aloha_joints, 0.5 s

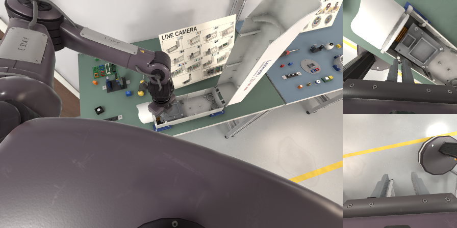R joints 47 133 -97 122 -42 5 48, 107 -541 1047, 0 0 -100, -50 86 0, 50. L joints 83 41 -114 115 -66 -16 47, 360 150 979, -1 0 -100, 92 -40 0, 8. Torso joints 913. Base. Head 20 66. Camera 109 19 1600, 38 14 -91, 34 -94 0
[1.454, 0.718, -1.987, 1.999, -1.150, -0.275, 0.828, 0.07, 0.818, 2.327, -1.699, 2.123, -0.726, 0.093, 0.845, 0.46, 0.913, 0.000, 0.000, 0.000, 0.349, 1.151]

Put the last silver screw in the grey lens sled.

[1.332, 0.672, -2.031, 1.864, -1.025, -0.346, 0.729, 0.00, 0.818, 2.325, -1.699, 2.120, -0.726, 0.094, 0.844, 0.46, 0.912, 0.000, 0.000, 0.000, 0.348, 1.151]
